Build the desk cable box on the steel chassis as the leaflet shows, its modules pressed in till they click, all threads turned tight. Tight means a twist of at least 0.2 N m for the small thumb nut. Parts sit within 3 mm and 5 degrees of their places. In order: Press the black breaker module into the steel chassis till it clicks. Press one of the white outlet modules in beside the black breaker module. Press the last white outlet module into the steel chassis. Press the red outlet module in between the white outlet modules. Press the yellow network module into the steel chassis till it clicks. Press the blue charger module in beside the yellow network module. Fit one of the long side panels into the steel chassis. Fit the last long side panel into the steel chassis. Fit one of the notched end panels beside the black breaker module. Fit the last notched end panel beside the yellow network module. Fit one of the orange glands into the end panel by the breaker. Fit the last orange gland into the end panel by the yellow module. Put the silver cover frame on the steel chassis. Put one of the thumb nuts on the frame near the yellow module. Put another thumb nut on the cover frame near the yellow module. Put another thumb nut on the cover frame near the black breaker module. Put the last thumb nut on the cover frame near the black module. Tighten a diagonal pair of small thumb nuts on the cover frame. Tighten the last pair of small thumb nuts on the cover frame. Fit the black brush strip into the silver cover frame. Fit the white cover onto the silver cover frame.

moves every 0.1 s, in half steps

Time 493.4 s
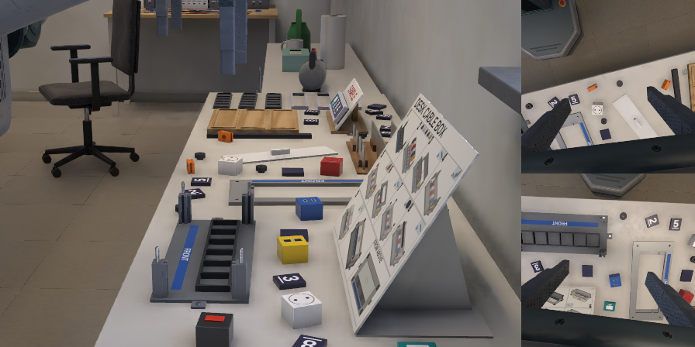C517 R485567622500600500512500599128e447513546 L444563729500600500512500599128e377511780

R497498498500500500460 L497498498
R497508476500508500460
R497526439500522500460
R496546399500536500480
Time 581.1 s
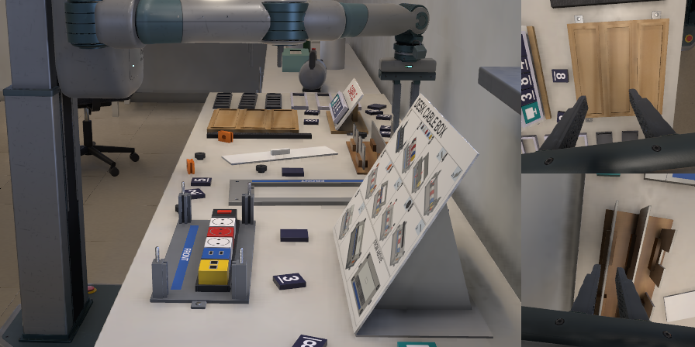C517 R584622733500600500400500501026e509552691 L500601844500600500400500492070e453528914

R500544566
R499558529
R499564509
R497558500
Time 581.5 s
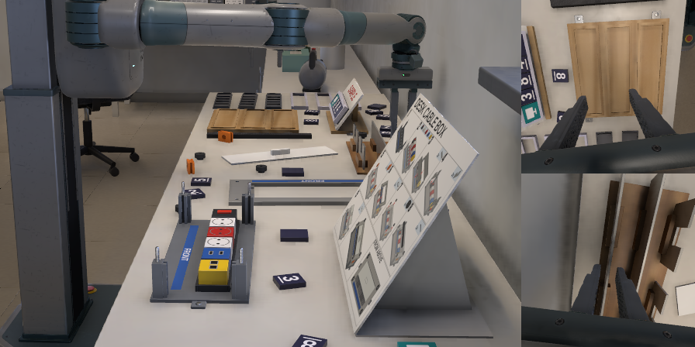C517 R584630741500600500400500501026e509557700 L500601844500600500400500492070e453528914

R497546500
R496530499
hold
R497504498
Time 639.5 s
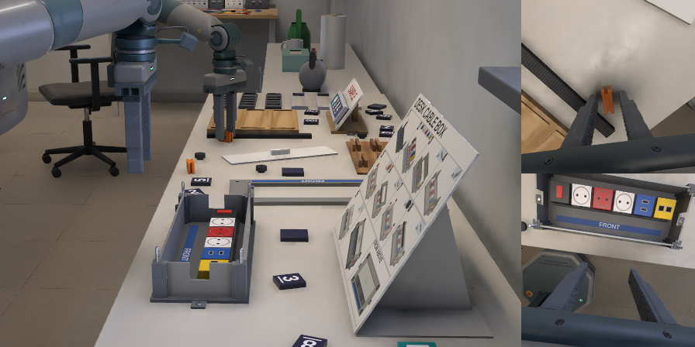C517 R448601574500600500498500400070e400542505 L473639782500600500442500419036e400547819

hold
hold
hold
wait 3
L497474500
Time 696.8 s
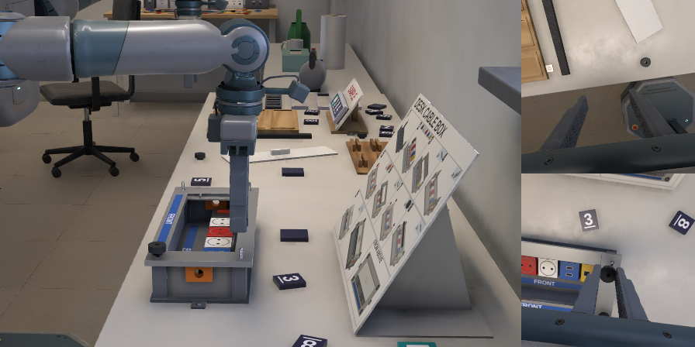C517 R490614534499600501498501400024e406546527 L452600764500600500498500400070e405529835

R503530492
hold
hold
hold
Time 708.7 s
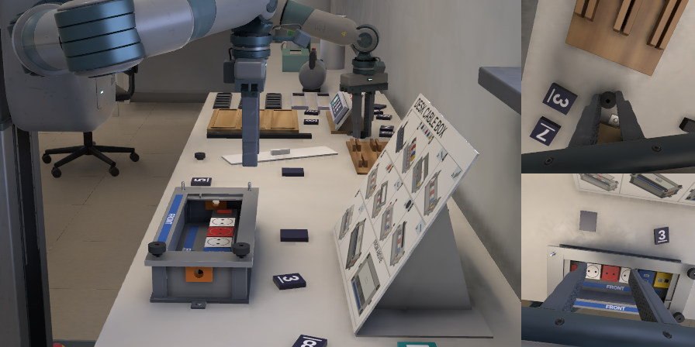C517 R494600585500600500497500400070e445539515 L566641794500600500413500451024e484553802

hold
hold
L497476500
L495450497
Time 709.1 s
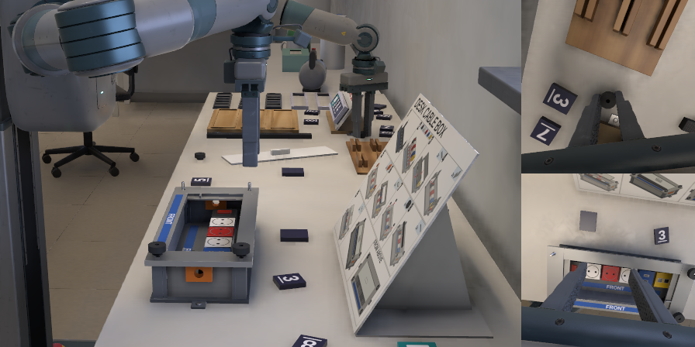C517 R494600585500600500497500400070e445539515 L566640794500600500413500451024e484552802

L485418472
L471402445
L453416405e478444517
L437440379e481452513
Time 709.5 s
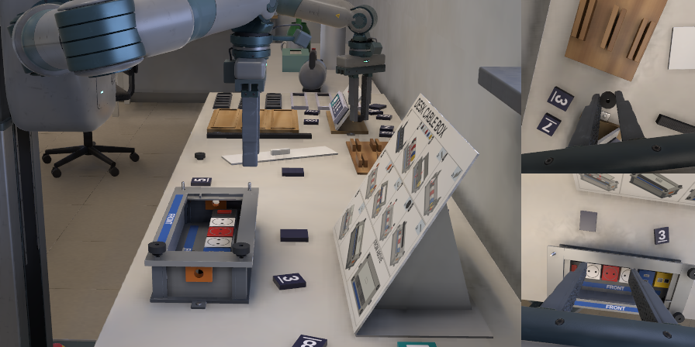C517 R494600585500600500497500400070e445539515 L562627785501600501413501451024e480545805

L426464359e488464506
L422476351e497470498
L420480350
L422482348
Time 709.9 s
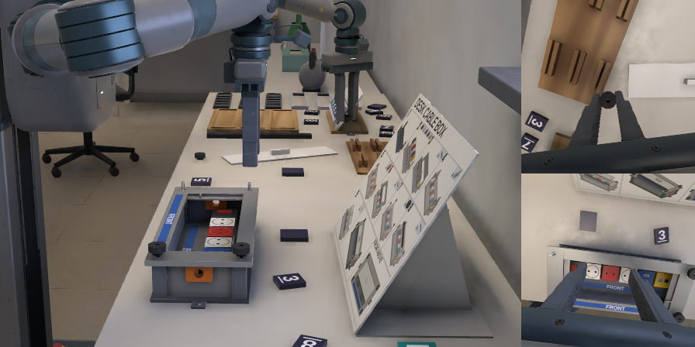C517 R494600585500600500497500400070e445539515 L550623762501600501413501451024e479539806

L422482348
L423482347
L421482345e535474454
L420482347e542474444
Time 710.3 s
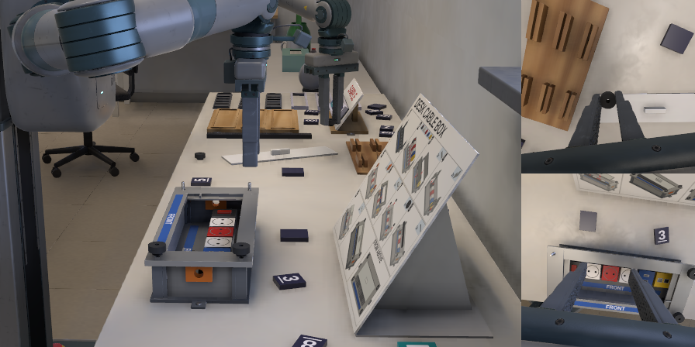C517 R494601585500600500497500400070e445539515 L539620738501600501413501451024e482536802

L420482347e546472435
L422480348e551474426
L422480348e553472415
L423482349
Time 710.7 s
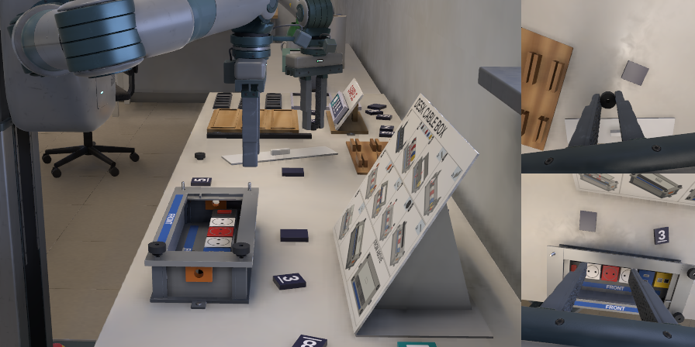C517 R494600584500600500497500400070e445539515 L526617714501600501413501451024e490531790

L422482351
L422482351
L425482358e547476386
L429482366
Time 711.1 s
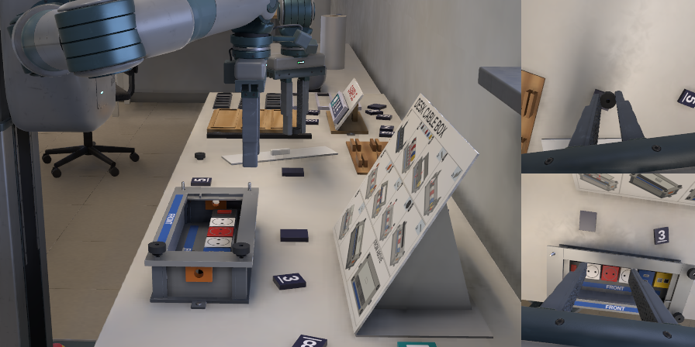C517 R494601584500600500497500400070e445539515 L515614691500600501413501451024e498527773

L440486388
L454488413
L470492446
hold
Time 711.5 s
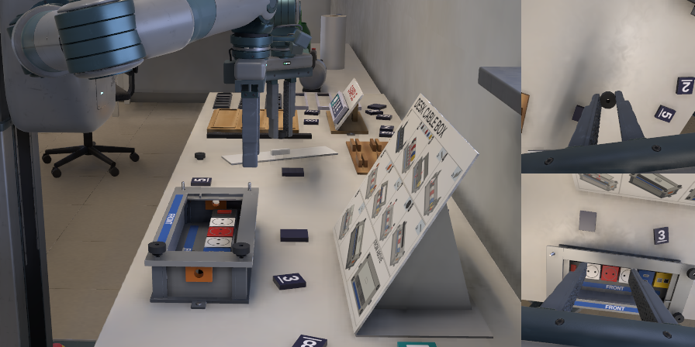C517 R494601584500600500497500400070e445539515 L508613678500600501413501451024e502524759

hold
hold
hold
hold
B498498500
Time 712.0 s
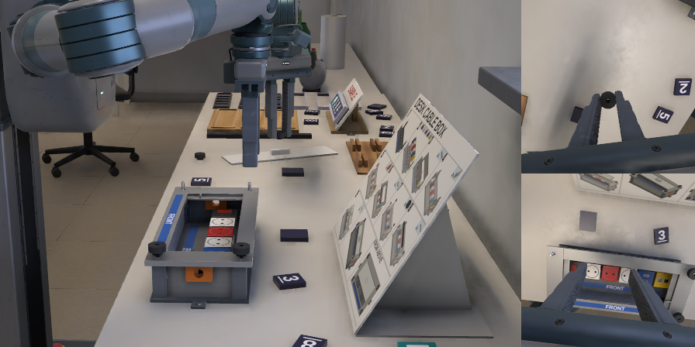C517 R494601584500600500497500400070e445539515 L507613676500600500413500451024e502524758

B494491500
B487481500
B479471500
B472463499
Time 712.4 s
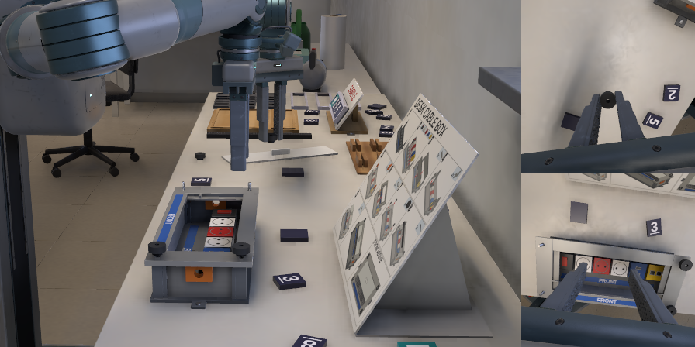C517 R487601576500600500497500400070e440539508 L501613668500600500413500451024e497524752

B467456499
B464451499
B461447500
B460446500
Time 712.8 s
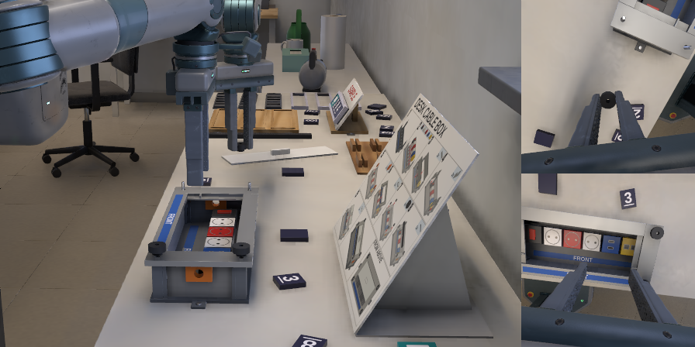C517 R471601555500600500497500400070e424539488 L485613647500600500412500452024e482524731

B460446499
B462448499
B465452499
B470459500
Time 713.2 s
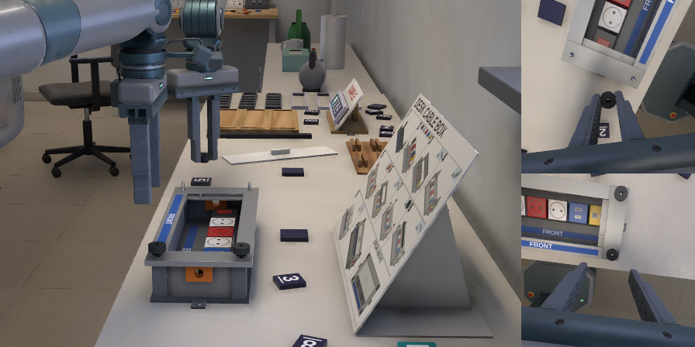C517 R455601533500600501497501400070e408539467 L469613625500600500412500452024e466524710

B475467499
B482476500
B489485500
hold
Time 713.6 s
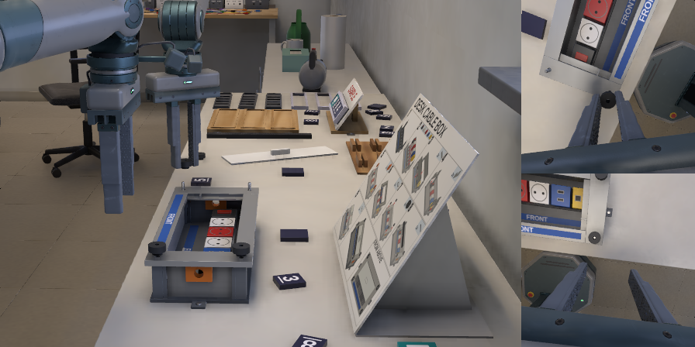C517 R448600525500600501497501400070e400539456 L462613617500600500412500452024e458524699

hold
hold
hold
hold
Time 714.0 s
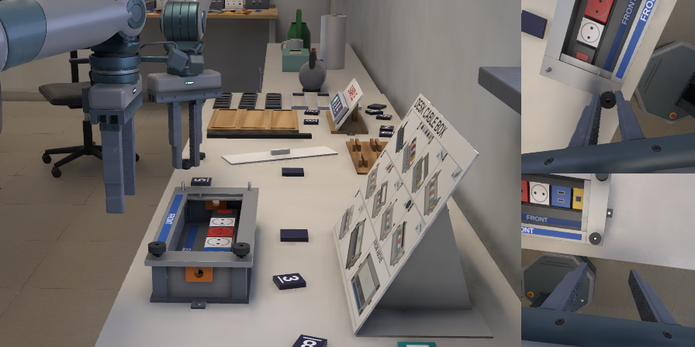C517 R448601525500600500497500400070e399539456 L462613617500600500412500452024e458524699

hold
hold
hold
L493518507
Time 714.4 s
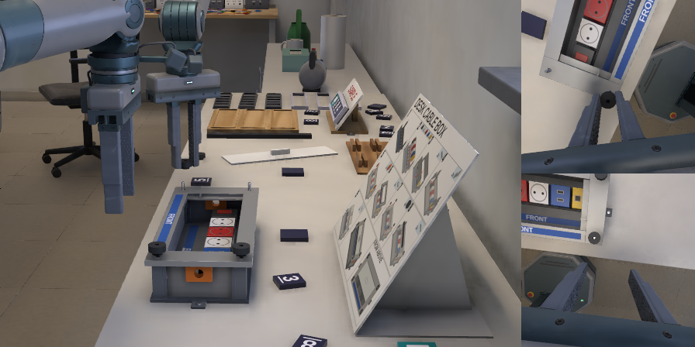C517 R448601525500600500497500400070e399539456 L462613617500600500412500452024e458524699

L489532509
L487532508
hold
hold
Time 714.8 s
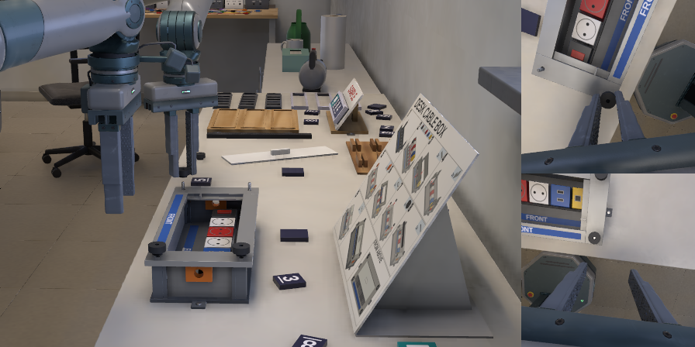C517 R448601525500600500497500400070e399539456 L461617618500600500412500452024e458526699

hold
hold
L499500502
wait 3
L498506503
L497512505
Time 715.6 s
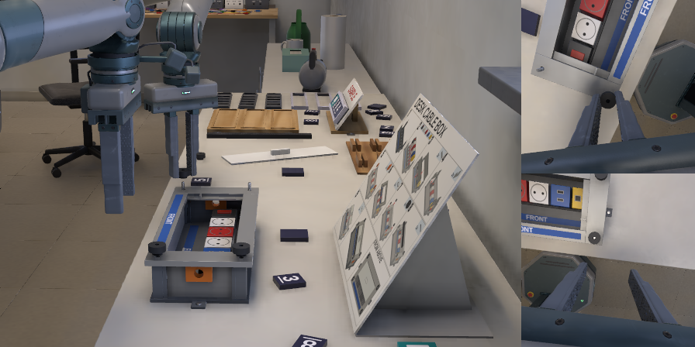C517 R448601525500600500497500400070e399539456 L461618618500600500412500452024e458527699

L497518505
L498520503
hold
hold
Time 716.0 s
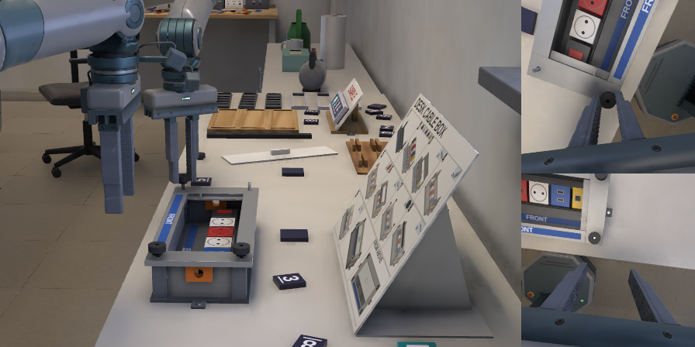C517 R448601525500600500497500400070e399539456 L461621618500600500412500452024e459529699

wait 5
L498500503
hold
hold
L498506503
L498510503
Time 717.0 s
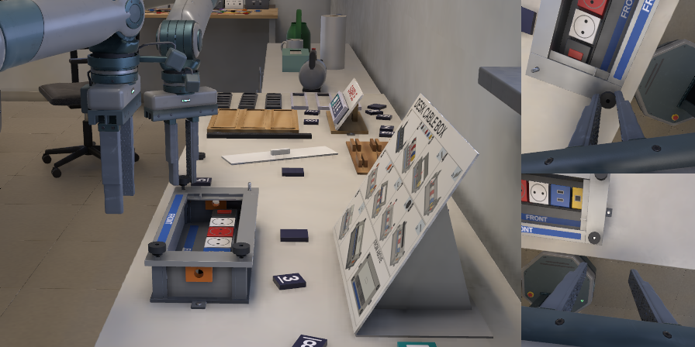C517 R448601525500600500497500400070e399539456 L461621618500600500412500452024e459529699

L498512503
hold
hold
hold
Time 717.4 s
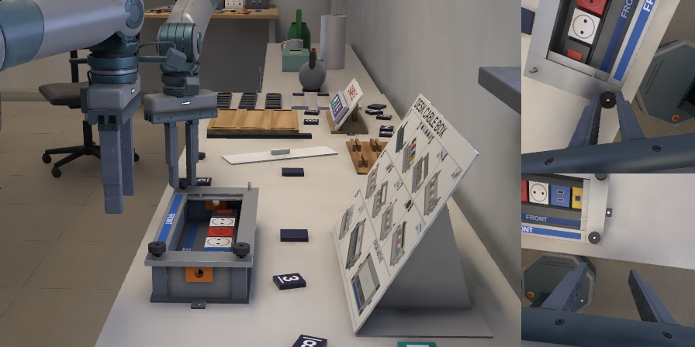C517 R448601525500600500497500400070e399539456 L461622618500600500412500452024e459530699

L498500503
L498500503500500500514
hold
hold
hold
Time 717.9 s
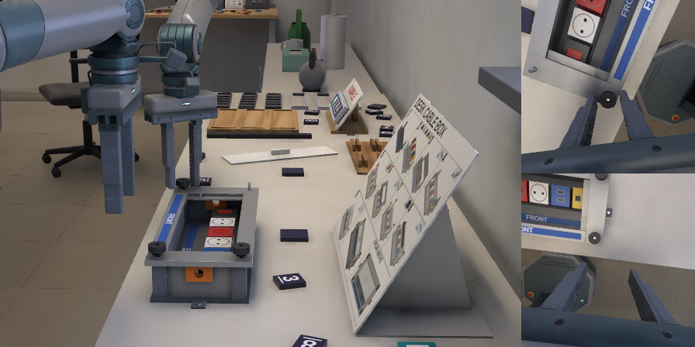C517 R448601525500600500497500400070e399539456 L461623618500600500412500452038e459530700

hold
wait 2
L499482502
L497464508500504500500
L497440535500520500500
